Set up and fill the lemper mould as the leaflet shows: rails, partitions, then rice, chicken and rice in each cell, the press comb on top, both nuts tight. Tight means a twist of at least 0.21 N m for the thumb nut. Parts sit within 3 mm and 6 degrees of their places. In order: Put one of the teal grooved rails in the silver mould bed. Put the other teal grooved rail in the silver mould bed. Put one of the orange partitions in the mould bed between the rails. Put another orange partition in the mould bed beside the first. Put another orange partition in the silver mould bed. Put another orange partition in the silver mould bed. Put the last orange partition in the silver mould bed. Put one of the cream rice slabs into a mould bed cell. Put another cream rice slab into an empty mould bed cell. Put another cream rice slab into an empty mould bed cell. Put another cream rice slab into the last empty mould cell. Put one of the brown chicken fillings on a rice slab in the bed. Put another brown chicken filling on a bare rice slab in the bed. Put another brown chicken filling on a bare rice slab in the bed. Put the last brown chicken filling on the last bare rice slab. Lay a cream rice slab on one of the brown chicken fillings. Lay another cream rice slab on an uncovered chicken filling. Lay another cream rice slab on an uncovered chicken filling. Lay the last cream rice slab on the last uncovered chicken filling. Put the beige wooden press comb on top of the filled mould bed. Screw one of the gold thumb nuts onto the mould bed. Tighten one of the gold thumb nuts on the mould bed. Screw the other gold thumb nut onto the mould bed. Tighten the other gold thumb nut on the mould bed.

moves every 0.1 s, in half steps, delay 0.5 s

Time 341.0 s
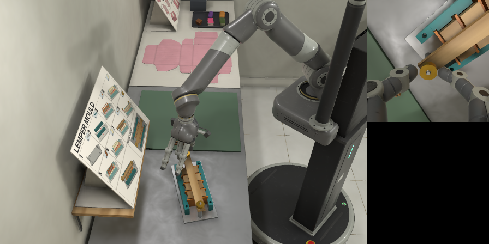C543 R497796520500600500468500405033t500471675i530619662m500527678r470624657e563668564

R500500500500398500500
R499500502500398500500i500505496
R500500500500398500500
R502500499500400500500e478530548
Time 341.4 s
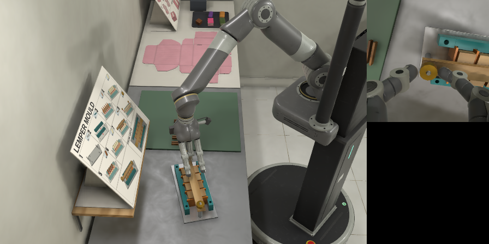C543 R496796520500600500548500412033t500471675i530617663m500527678r470624657e560671570

R500500500500430500500i500505496e477532550
R497500503500472500500i500504496
R501500498
Ri500504496
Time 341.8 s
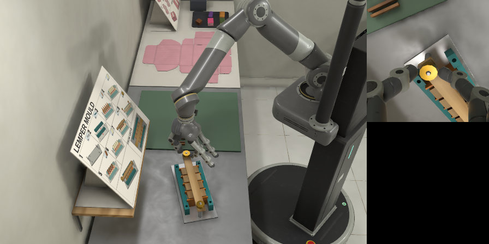C543 R496795520500600500596500473033t500471675i530617664m500527678r470625657e558673576

Ri500503497
hold
R500500500500514500500t500504500i500504496m500496500e505494491
R502500501500552500500e518472459
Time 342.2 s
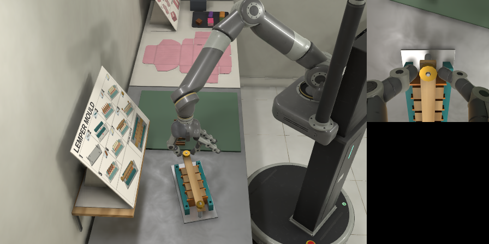C543 R496795520500600500599500515033t500471675i530621660m500527678r470625657e555678582

R500498500500588500500
R501496498500602500500t500501500e518476461
R499500502500604500500t500503499i500503498m500494498r500497503
R500500500502604501500t500506498i500499501m500490497r500493506
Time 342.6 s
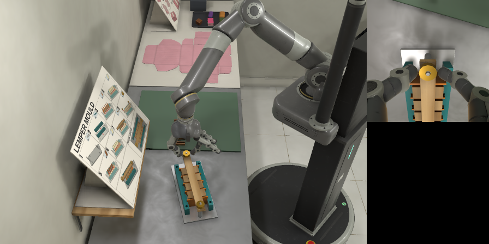C543 R496796520500600500599500513033t500471675i530620661m500527678r470625657e555677581

R500500500502604501500t500507498i500494505m500488496r500493506
R500498500500604500500i500491507r500492506
R499498502499604502500t500507498i500491507r500492506
R499500502500604500500i500493505r500492506
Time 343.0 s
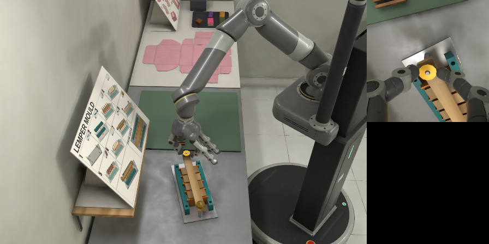C543 R496795520500600500586500449027t500474676i530620661m500524678r470624657e559671572

R499498502500606500500i500495504r500492505
R499498502500608500500r500492505
R500500500500610500500r500492505
R499500502500610500500r500492505
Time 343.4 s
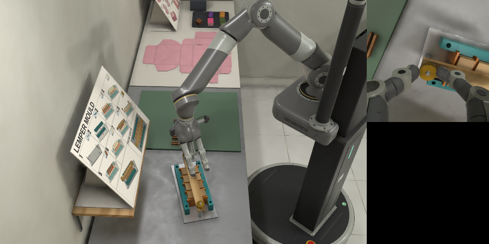C543 R497796519500600500514500401025t500475675i530613666m500523677r470615664e562669566

R499498502502608501500r500492505
R499498502502608501500
R499500502500608500500
R499500502500608500500
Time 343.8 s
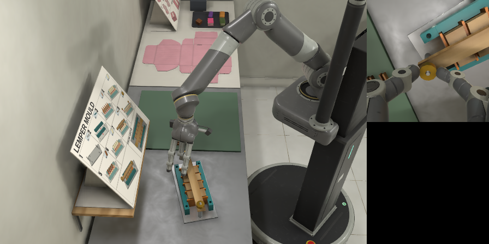C543 R497796519500600500445500417025t500475675i530608670m500523677r470607670e564667560

R499498502500610500500
R499498502500610500500
R499498502500610500500
R499500502502612501500
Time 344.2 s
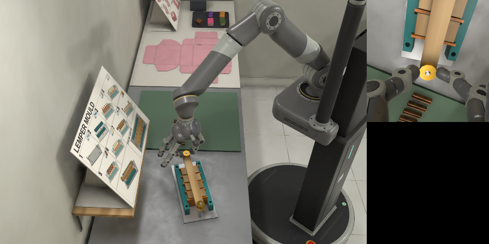C543 R497796519500600500401500486025t500475675i530606671m500523677r470599675e567666553

R501500502502614501500
R502498501502614501500
R502498501500614500500
R500500500499614502500
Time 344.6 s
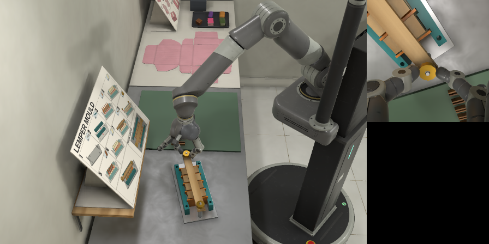C543 R496796519501600500424501565025t500474676i530606672m500523677r470598676e570666546

R500498500502614501500
R500498500502614501500
R500500500500614500500
R500498500500608500500
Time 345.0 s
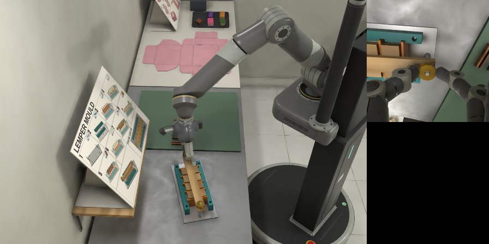C543 R496796520500600500501500600025t500474676i530606672m500522677r470598676e573667538

R500498500502568501500
R500498500502524501500
R499498502500504500500
Rt500504499m500493498r500500499
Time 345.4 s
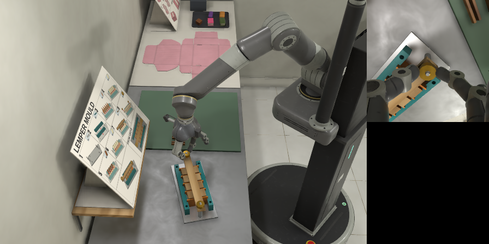C543 R496796520500600500578500563025t500475675i530606672m500523677r470598676e576669529

R500498500500494500500t500502499m500496499r500501499
R500498500500454500500t500501500i500501499m500498500r500501500
R500498500500410500500t500499500i500501500m500501500
R499500502500390500500t500498500m500502500r500499501
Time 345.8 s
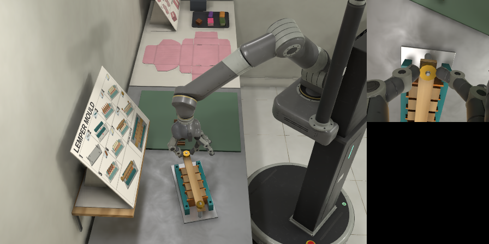C543 R496796520500600500597500525025t500475675i530606672m500523678r470598676e577671526

R502500501500386500500t500497500i500502499
R502500501498384499500t500498500
R502500501498386499500i500499501
R500500500500386500500t500499500i500506496m500501500r500510494
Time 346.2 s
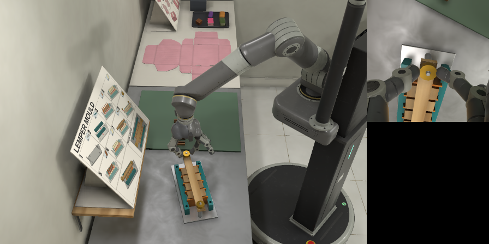C543 R496796520500600500582500557026t500475675i530605672m500524678r470599675e576669529

R501500498500386500500i500510493r500517489
R500498500500386500500i500509494r500514492
R501498502500386500500i500507495m500501500r500514490
R502500501501388498500i500506495r500511492
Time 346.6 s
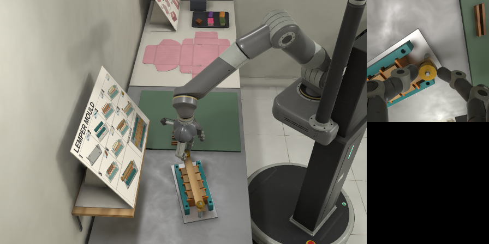C543 R496796520500600500519500598030t500472676i530607671m500525678r470598676e573667538

R500500500499390498500i500507494r500509492
R500500500499390498500i500505496r500506495
R499500502500392500500i500505496r500504497
R500500500500392500500i500505496
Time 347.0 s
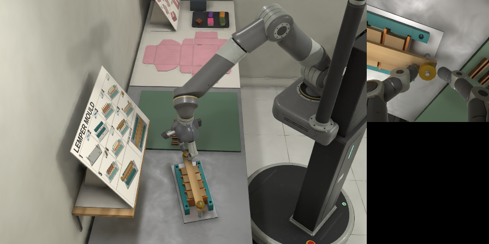C543 R496796520499600500437499577031t500471676i530615665m500526678r470613667e570666546

R500500500500392500500i500504496r500501499e490504526
R500500500500392500500
R502500501500390500500r500502498
R501500502500392500500r500503497
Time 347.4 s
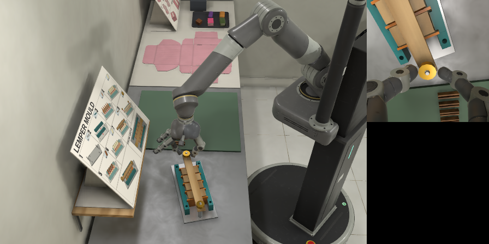C543 R496796520500600500400500503032t500471676i530620661m500527678r470623659e567666554

R499500502501392498500
R500500500501392498500
R500500500500394500500r500504496
R502500501500396500500
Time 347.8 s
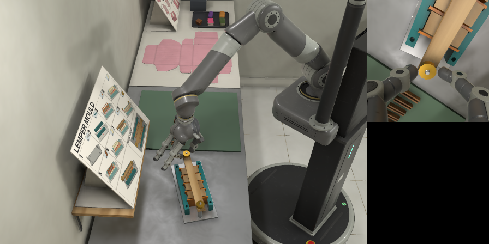C543 R496796519499600500431500428032t500471676i530624657m500527678r470622659e564667560

R500498500500398500500
R498500499500396500500
R500500500500396500500
R500500500500398500500
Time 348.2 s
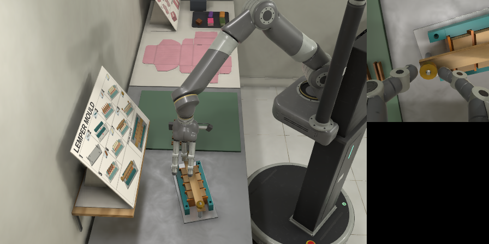C543 R496796520500600500508500400032t500471676i530625657m500527678r470622659e562669567

R500500500500398500500
R502502501501396498500e478530546
R502500501500424500500e477534551
R498500501498468499500
